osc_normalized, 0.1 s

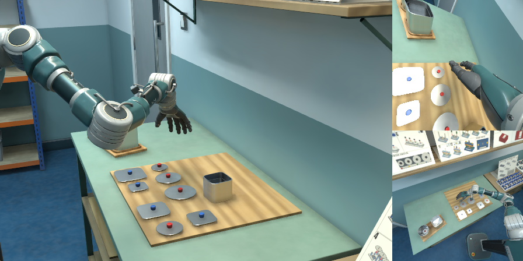R 290 -522 980, -11 8 -99, 95 -28 -13, 33, tips 68 88 87, 32 131 109, 6 140 114, -21 132 109, -46 111 95. Base. Camera -1220 -682 1510, 95 4 -32, 3 -100 -2

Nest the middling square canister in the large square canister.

[-0.114, -0.078, -0.017, 0.000, 0.000, 0.000, 0.31, 0.000, 0.000, 0.000, 0.000, 0.000, 0.000, 0.000, 0.000, 0.000, 0.000, 0.000, 0.000, 0.000, 0.000, 0.000, 0.000, 0.000, 0.000]
